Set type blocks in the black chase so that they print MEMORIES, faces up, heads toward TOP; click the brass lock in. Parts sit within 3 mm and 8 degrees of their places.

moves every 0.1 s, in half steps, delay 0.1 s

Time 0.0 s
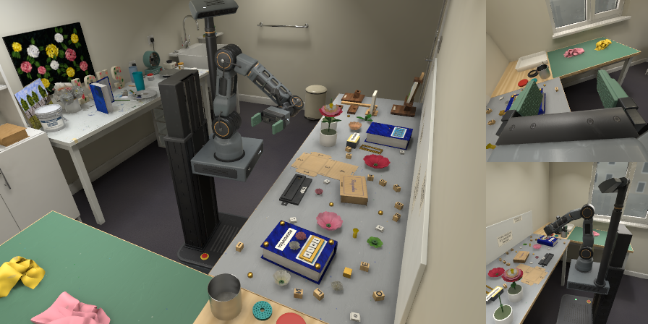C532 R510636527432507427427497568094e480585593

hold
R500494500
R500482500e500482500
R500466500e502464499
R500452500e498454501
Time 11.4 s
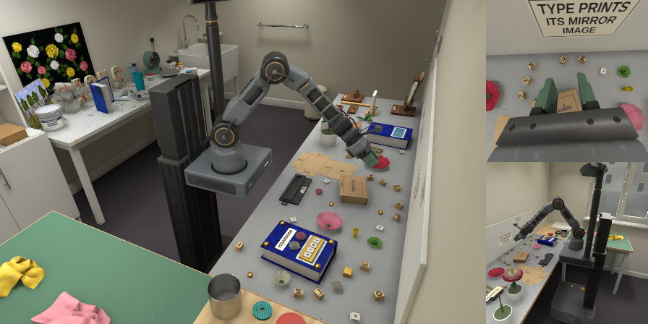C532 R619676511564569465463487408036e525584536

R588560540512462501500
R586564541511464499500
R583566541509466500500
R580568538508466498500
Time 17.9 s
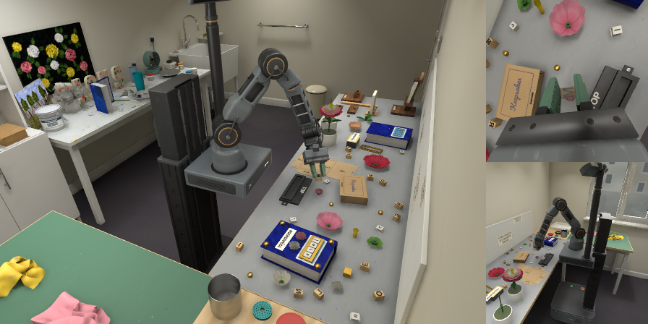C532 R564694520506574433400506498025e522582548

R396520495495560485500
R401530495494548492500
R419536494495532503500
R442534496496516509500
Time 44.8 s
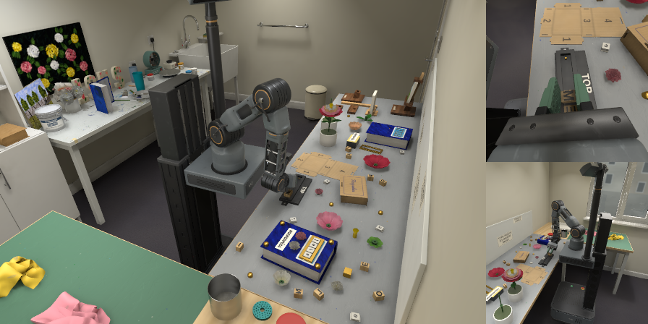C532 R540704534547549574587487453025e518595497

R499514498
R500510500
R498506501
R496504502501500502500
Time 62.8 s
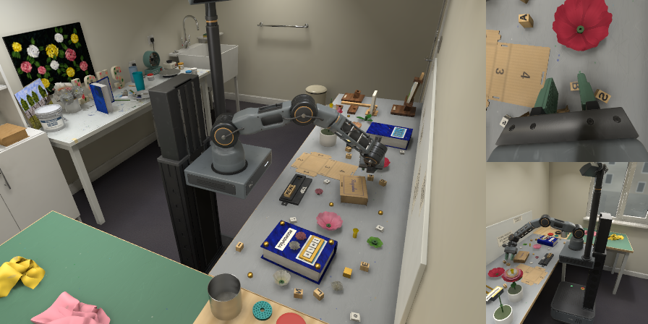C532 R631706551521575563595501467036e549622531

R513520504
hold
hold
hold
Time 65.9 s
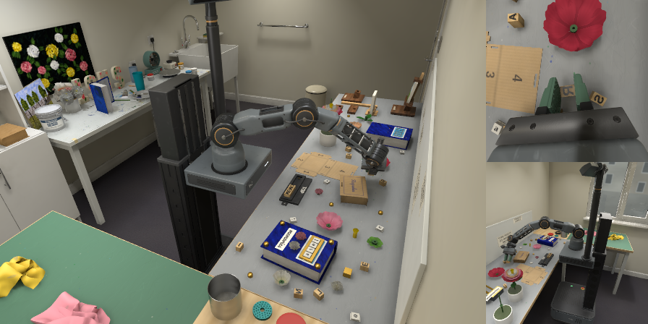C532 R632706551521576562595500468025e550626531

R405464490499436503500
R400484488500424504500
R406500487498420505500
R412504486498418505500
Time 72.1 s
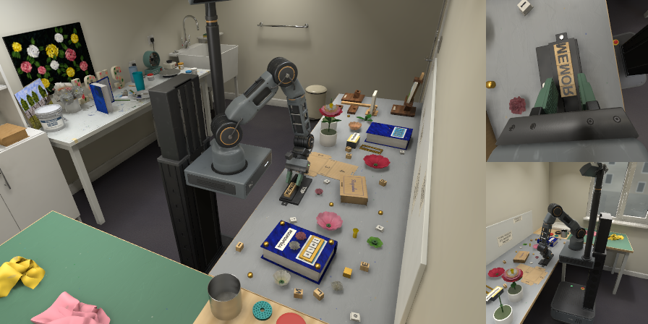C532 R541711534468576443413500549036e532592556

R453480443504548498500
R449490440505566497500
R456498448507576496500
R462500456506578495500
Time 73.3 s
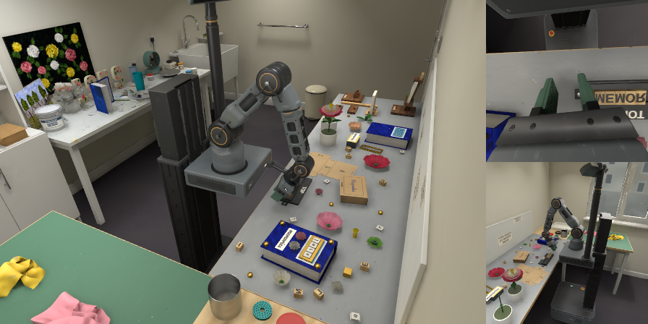C532 R520707511452584527543495590036e519586513

R485500474503578496500
R485500474504578498500
R485500471505578497500
R485500470505578497500
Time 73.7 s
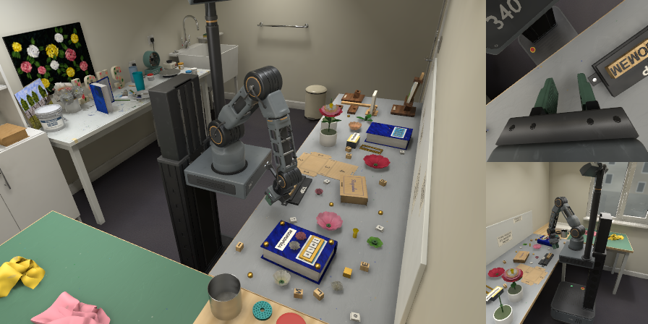C532 R517707506478584550586492551036e509585502

R486500469506578499500
R486500469506578499500
R485498467506578499500
R484498463507578501500
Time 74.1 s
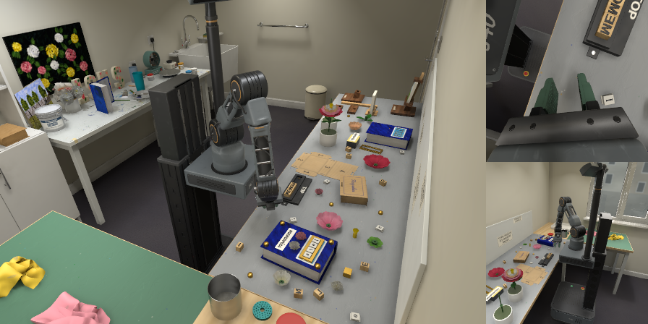C532 R514707499512581557599490494036e497586494

R483500462507578501500
R482500460507578501500
R481498458509578500500
R479498455509578500500
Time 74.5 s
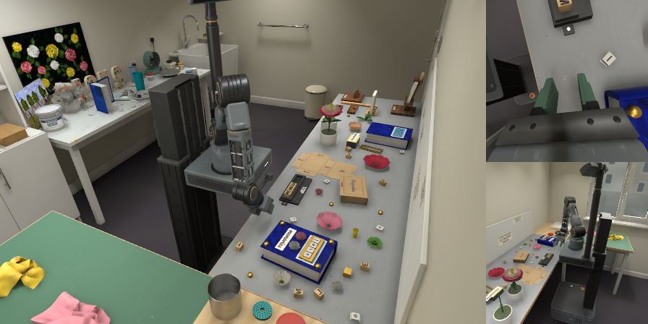C532 R510707491543578545579492439036e485586489

R475500452509578500500
R471500447509578500500
R468500442507578501500
R462500434507578501500
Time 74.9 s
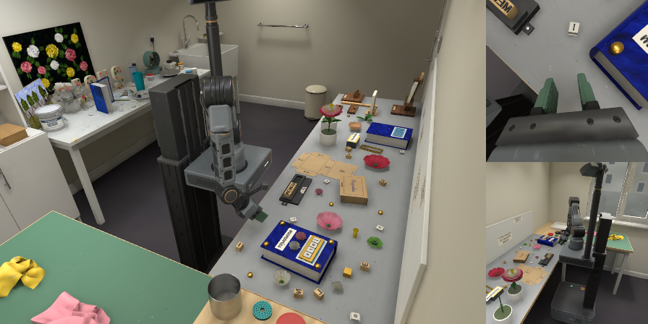C532 R505707481562576519532498405036e474586488

R456500426504578500500
R447500415502576499500
R445502414499566498500
R451504426497546499500
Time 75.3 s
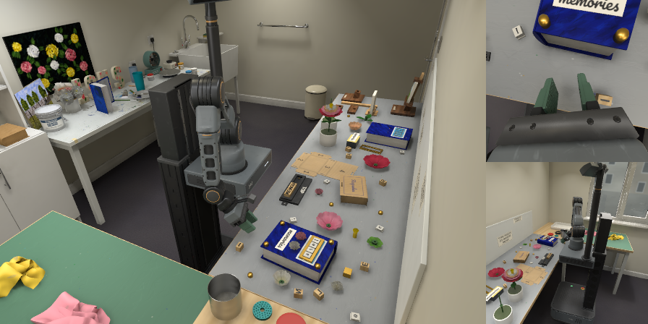C532 R495707466563576485474502403036e466586489

R463508445496526500500
R478510466
R489510483498504501500
hold
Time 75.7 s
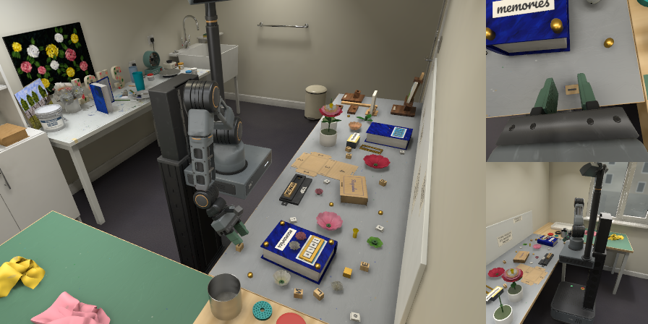C532 R486709454558575469453500412036e462588487

hold
hold
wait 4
R500508500
R503516501
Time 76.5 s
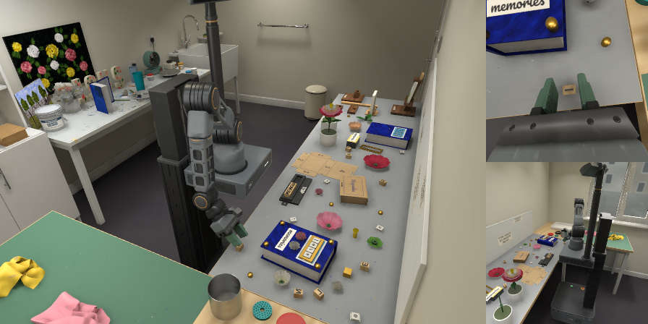C532 R486709453558575469452500412036e462589486

R503522501
R500522500
R500518500
R500512500
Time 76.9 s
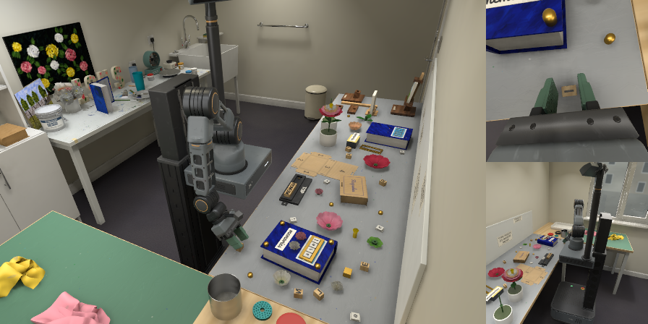C532 R486714453558575469452500412036e461592483

hold
hold
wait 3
R500500500500500500484
hold
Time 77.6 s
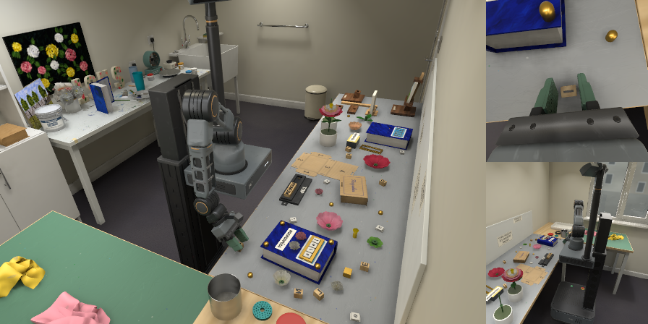C532 R486715453558575469452500412036e461594482

hold
hold
hold
hold
R500494500500500500494
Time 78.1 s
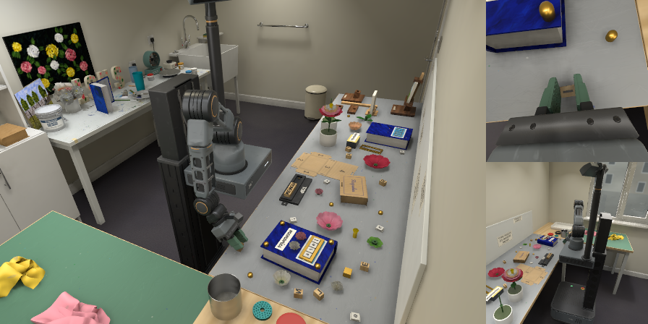C532 R486715453558575469452500412025e461594482

R500482500
R505466509500498500500
R514450524498492501500
R533450548498478501500
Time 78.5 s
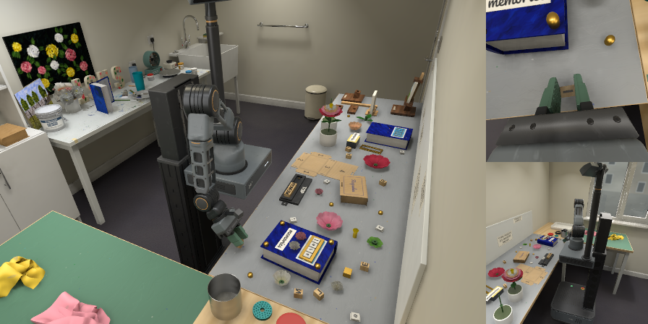C532 R487710454558576469453500412025e462590485

R551472577502456499500
R560490591503436501500
R557498590501424502500
R550500585498420501500
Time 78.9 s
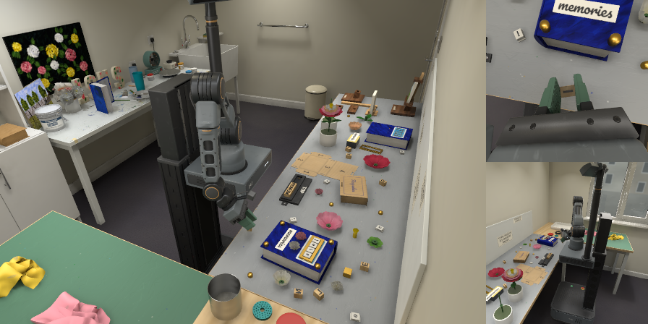C532 R498704470564576491487499401025e467583492

R543502575496418500500
R535502565496416500500
R530502559494416501500
R525500554494418501500
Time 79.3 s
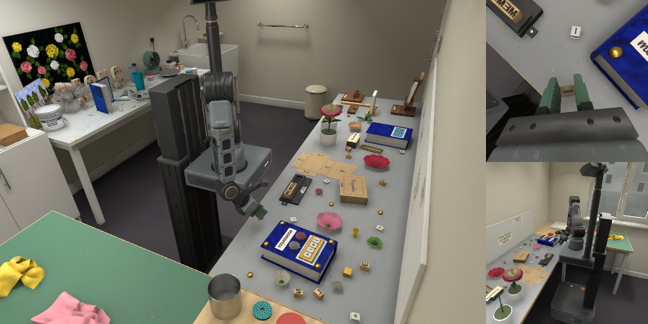C532 R506704485558577527546496411025e476583491

R524500551494418501500
R521500545492418502500
R519502542492418502500
R516500541495420503500
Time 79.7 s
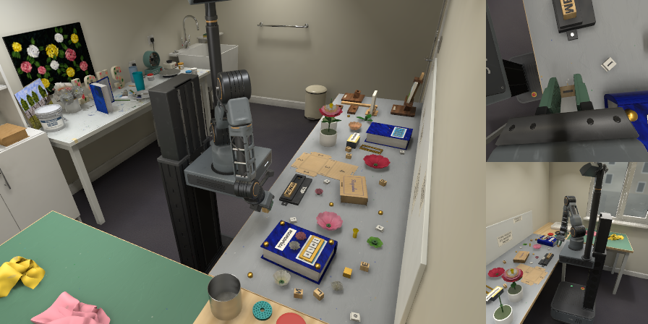C532 R511704495533580551589493454025e487583493

R516500539495420503500
R516500537493420504500
R515502535493418504500
R515500533495420503500
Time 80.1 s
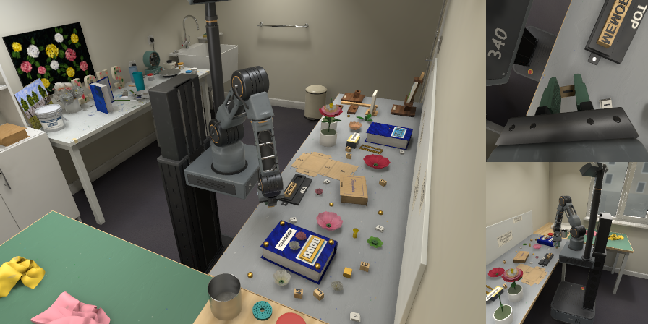C532 R515705503497582556599495513025e500583498

R514500531496420505500
R515500529496420505500
R516500528494420505500
R517500529494420505500
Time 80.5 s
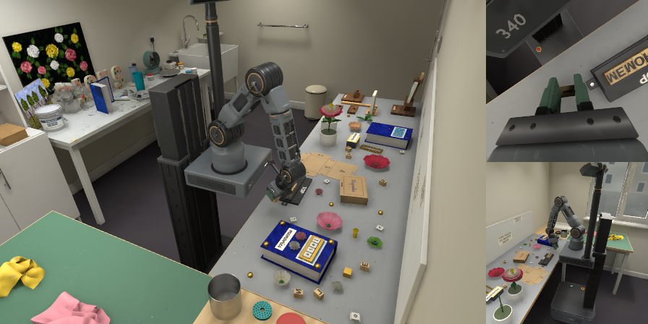C532 R518705510464584541573499568025e512584507

R517500529494420505500
R519500528495420507500
R522498529495420507500
R526498529493420508500
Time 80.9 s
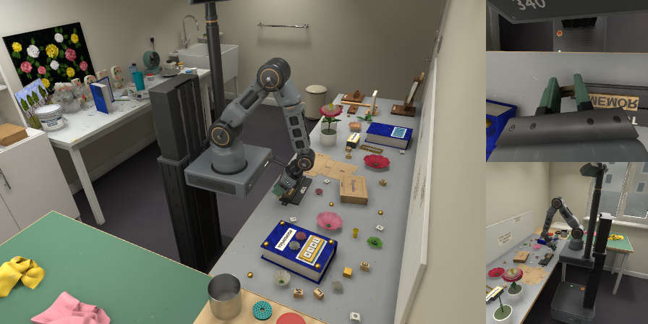C532 R522705515444582509522505597025e521584521

R527498531493420508500
R531500534493420508500
R532500537492420506500
R540498543491420505500
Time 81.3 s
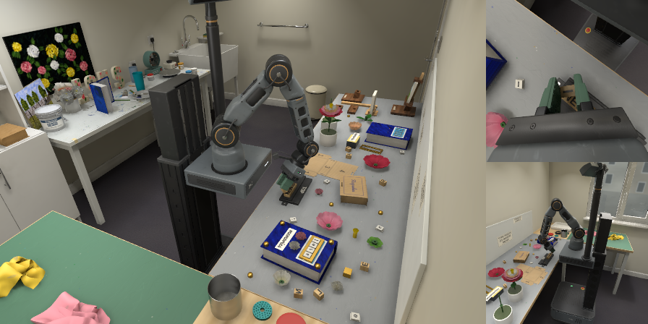C532 R528704522445578470462509592025e526585537

R547498552491420505500
R551498560492430502500
R547500561496446497500
R536500549498464496500
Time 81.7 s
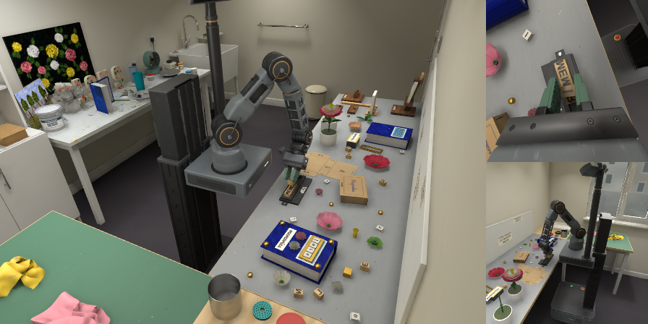C532 R539704533469574441419512558025e527587554

R524502530500482496500
R513502516501494497500
hold
hold
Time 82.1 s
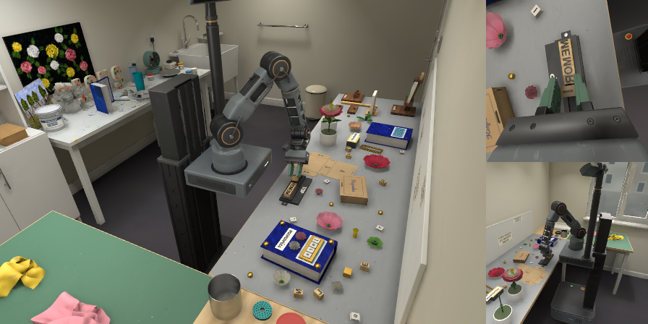C532 R544704539478575437413514547025e526588560

hold
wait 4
R500510500
R500520500
R500522500498502501500
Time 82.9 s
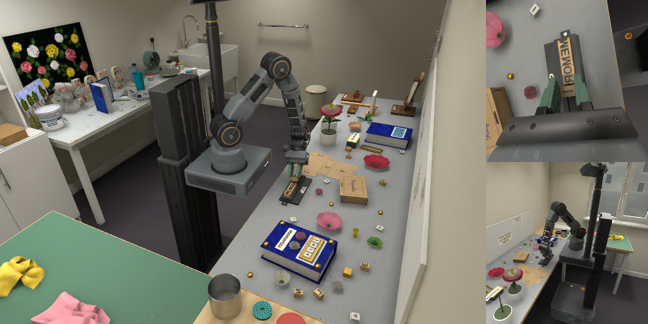C532 R543706539478575437413514548025e526588560

R500520500
R500516500
R500510500
R498506501
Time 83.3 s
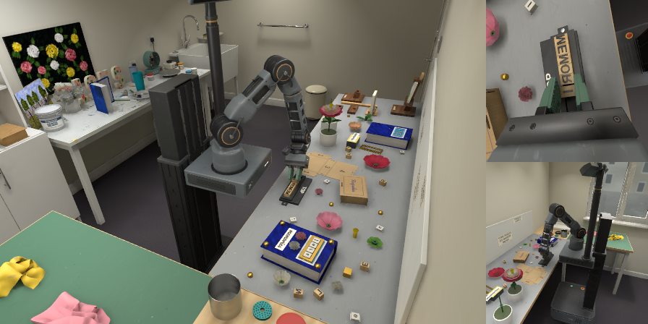C532 R543710539477574437414514548025e529592561

R496504502503500501500
R500504500508500512500
R503506496512500523500
R503508496509500518500
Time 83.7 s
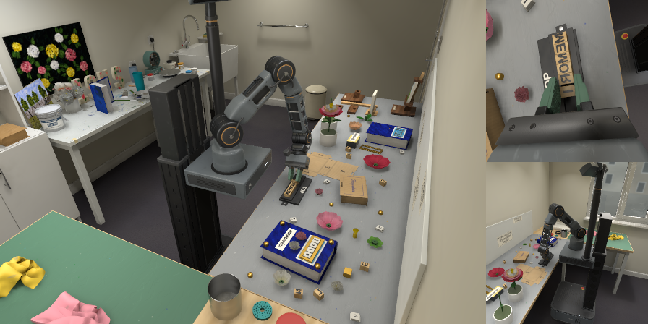C532 R544711539473575440413507549025e530592561

R500508496505500509500
R497506495
hold
R498502496
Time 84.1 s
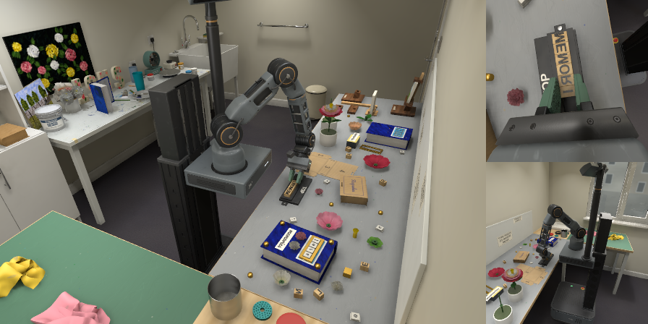C532 R543712538468575443413500549025e532594559

hold
hold
hold
R500500500
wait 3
R500500500500500500511
hold
hold
